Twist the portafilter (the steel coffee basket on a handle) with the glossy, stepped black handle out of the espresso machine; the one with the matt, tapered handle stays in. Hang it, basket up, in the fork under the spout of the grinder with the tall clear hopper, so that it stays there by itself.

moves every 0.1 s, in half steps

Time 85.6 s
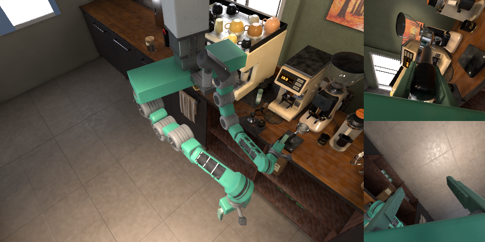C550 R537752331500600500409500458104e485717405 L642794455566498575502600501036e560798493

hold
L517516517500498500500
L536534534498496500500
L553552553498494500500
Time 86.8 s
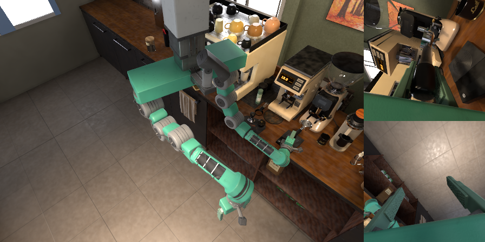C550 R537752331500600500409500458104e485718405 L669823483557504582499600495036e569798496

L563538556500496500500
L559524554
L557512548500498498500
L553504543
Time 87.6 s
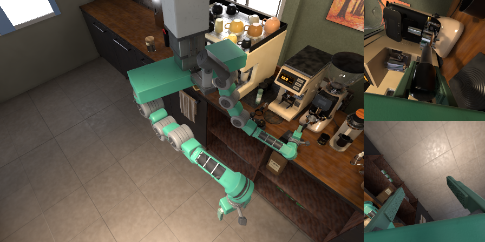C550 R537752331500600500409500458104e485717405 L687830499555505583499600495036e578796496

hold
hold
L504496502
L506500504
L508502506502500496500
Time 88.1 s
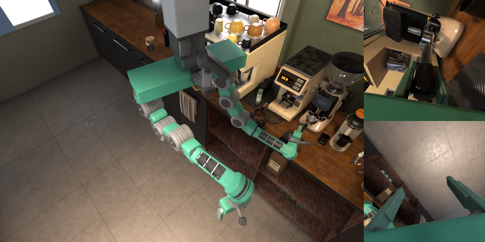C550 R537752331500600500409500458104e485717405 L687830499555505583499600495036e578796496

L507502508
L507500508
L507500510
L507500510
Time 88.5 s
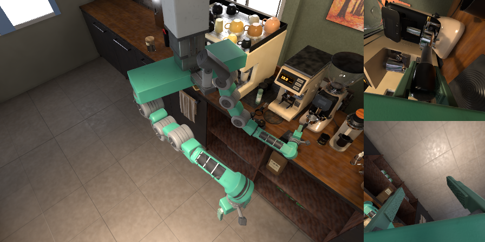C550 R537752331500600500409500458104e485717405 L689831501555504583500600495036e579795496

L507502508
L510502507
L510504507
L510502507
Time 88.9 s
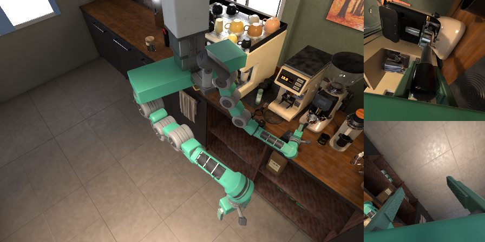C550 R537752331500600500409500458104e485717405 L690832502555504583500600495036e580795496

L508504506
L508502506
L509502509
L509500509
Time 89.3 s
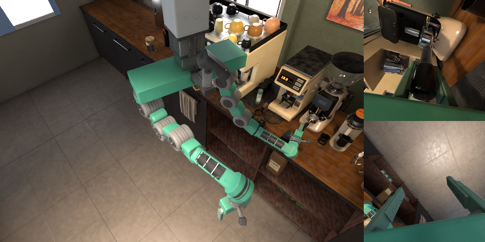C550 R537752331500600500409500458104e485717405 L692832504555503583501600496036e582795496

L509500509
L509500509
L511500509
L511500509
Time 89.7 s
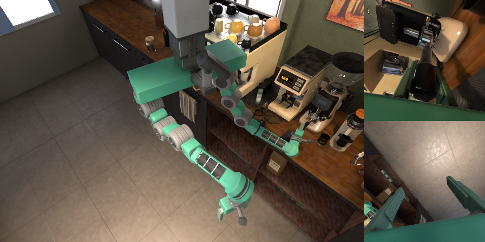C550 R537752331500600500409500458104e485717405 L694832505555503583501600496036e583794496

L509500509
L509500509
L507500508
L508500506
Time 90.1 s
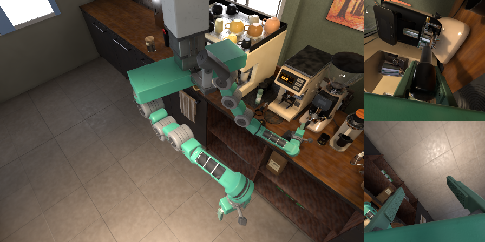C550 R537752331500600500409500458104e485717405 L695832507555503583501600496036e584794496

L508500504
L508498504
L510498507
L511498511
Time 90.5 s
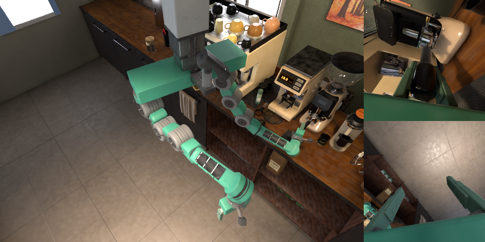C550 R536752331500600500409500458104e485717405 L696832507555503583501600496036e585793496

L504498502500500500500
L502496502
hold
hold
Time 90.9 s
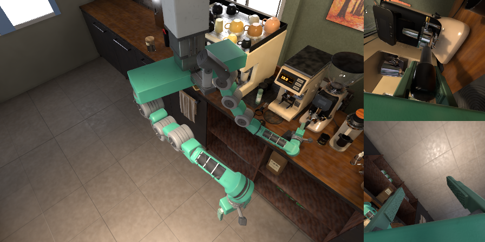C550 R537752331500600500409500458104e485717405 L695832507555503583501600496036e584793496

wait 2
L504496502500500500540
L504496502500500502540
L504496502500500502540
L504498502498500502540
L502498502500500500540
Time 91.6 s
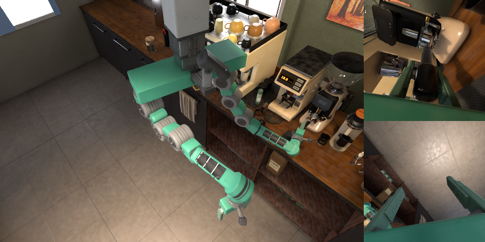C550 R537752331500600500409500458104e485717405 L696832507555504583500600495047e584794497

L502498502500500500536
hold
L500500500
hold
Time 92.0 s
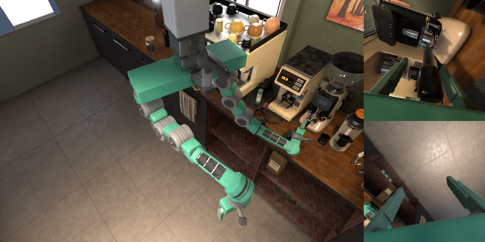C550 R537752331500600500409500458104e485717405 L696832508555503583501600495076e584794497

hold
hold
L489500487
L472500466
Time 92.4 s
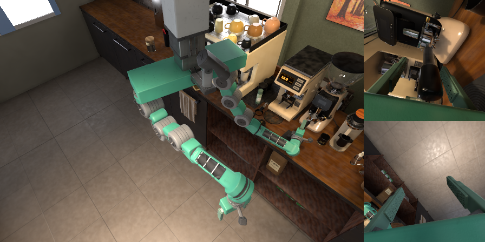C550 R537753331500600500409500458104e485717405 L695832507555503583501600495079e584794497

L454500443
L440502428
L435500422
L435500422
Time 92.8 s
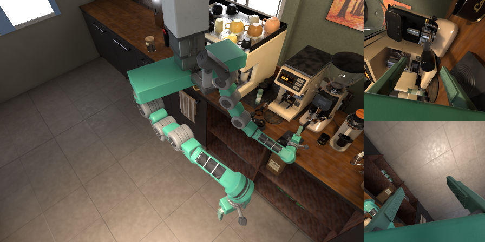C550 R537752331500600500409500458104e485717405 L683832492556504583500600495079e579795494

L442500432
L455500445
L472500466
hold
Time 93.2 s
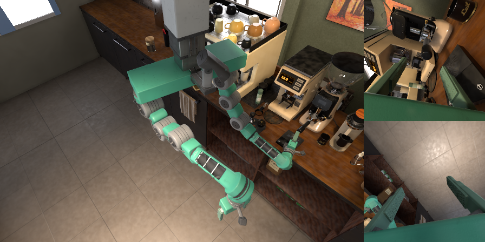C550 R537752331500600500409500458104e485717405 L675832482556504583500600495079e576795490

hold
hold
hold
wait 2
L500502498
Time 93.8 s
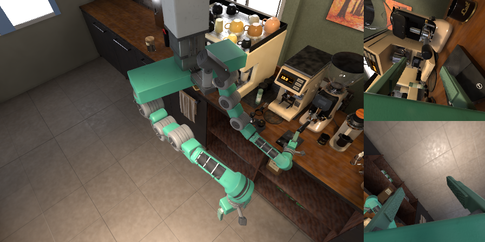C550 R537752331500600500409500458104e485717405 L675832482555504583500600495079e576795490

L498504498
hold
hold
hold
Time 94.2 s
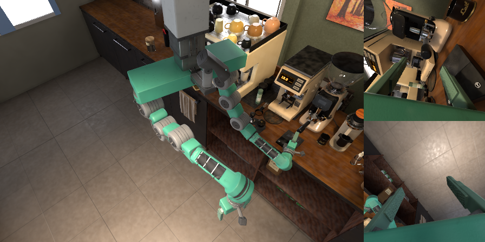C550 R537752331500600500409500458104e485717405 L675833482555504583500600496079e577794490

hold
hold
hold
hold
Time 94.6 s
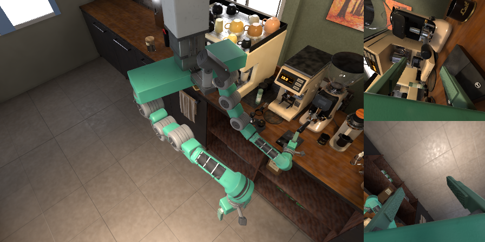C550 R537752331500600500409500458104e485717405 L675833482555504583500600495079e577794490

hold
hold
hold
hold
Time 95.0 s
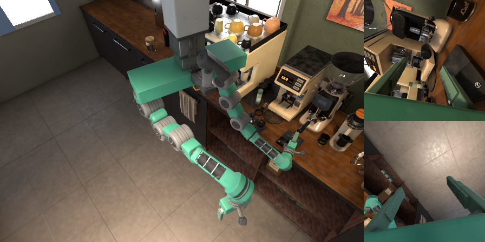C550 R537752331500600500409500458104e485717405 L675833482555504583500600495079e577794490

done
